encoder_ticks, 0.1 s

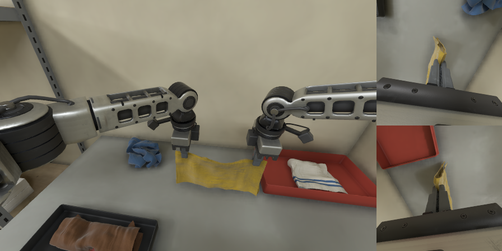R joints 114 50 -123 103 -85 70 154, 473 -256 158, 13 -4 -99, -96 25 -14, 2. L joints 91 2 -93 64 86 -82 -42, 530 -38 159, 14 -3 -99, 96 -25 14, 2. Torso joints 417. Base. Head -6 32. Camera 129 -9 513, 85 -9 -52, -10 -100 0
3342,2611,652,3218,1077,2842,3805,2,3085,2072,989,2776,3030,1111,1567,2,417,0,0,2048,1983,2408

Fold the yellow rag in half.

3359,2616,661,3223,1079,2855,3805,3,3099,2077,998,2786,3029,1102,1571,3,417,0,0,2048,1983,2408
